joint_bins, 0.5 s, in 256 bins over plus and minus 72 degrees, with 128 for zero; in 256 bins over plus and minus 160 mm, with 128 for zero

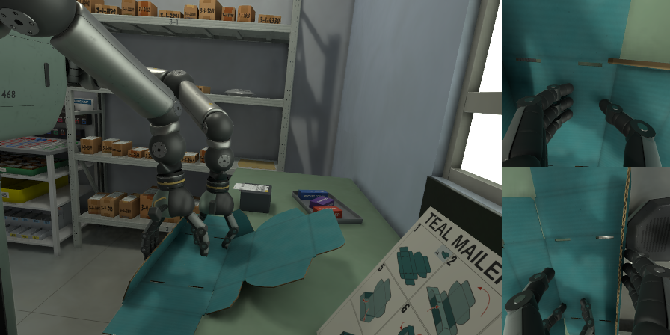R joints 104 15 -125 99 -57 2 -8, 537 -84 866, 12 -1 -99, -99 2 -12, 105, tips 0 -59 146, 23 64 147, 0 64 147, -23 64 147. L joints 87 9 -110 67 -70 5 -33, 593 60 821, 0 0 -100, 100 -3 0, 39, tips 0 29 145, 23 -28 147, 0 -28 147, -23 -28 147. Torso joints 741. Base. Camera 737 -710 1218, -8 97 -23, 99 9 7

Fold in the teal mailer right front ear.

127 149 127 155 126 105 129 195 128 132 128 128 127 128 128 125 128 128 126 128 128 128 128 128 128 128 128 87 128 129 128 128 128 128 128 128 128 128 128 128 128 128 128 128
